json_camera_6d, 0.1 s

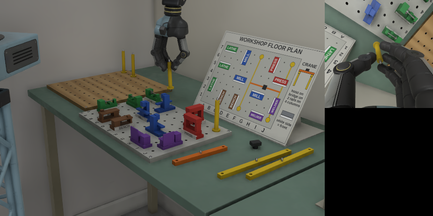R 27 -159 1568, -4 93 37, -91 -19 36, 10, tips 0 -17 175, 30 10 177, 0 16 178, -30 7 178. Camera 539, 0 -94 -35
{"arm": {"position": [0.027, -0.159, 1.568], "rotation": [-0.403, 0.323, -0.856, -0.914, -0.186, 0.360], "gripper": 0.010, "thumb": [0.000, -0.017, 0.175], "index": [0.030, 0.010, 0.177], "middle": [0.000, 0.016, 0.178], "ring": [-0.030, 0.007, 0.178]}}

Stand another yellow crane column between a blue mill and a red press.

{"arm": {"position": [0.046, -0.138, 1.511], "rotation": [-0.403, 0.316, -0.859, -0.914, -0.188, 0.360], "gripper": 0.000, "thumb": [0.000, -0.014, 0.174], "index": [0.030, 0.010, 0.177], "middle": [0.000, 0.012, 0.177], "ring": [-0.030, 0.007, 0.177]}}
